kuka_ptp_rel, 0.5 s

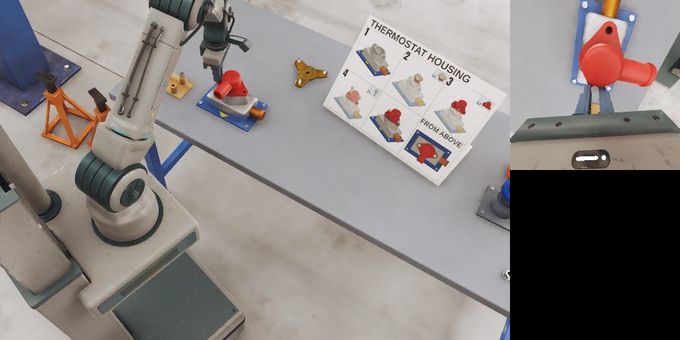R joints -11 40 20 102 -18 41 98, 526 222 112, 0 1 -100, -84 -54 0, 12. Torso joints 514. Base. Camera -93 -567 1144, 38 38 -84, 73 -68 2

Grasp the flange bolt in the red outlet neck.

PTP_REL {A1 -6.06, A2 -0.81, A3 -8.28, A4 -0.39, A5 8.10, A6 -0.83, A7 29.97}
GRIP(21.8)
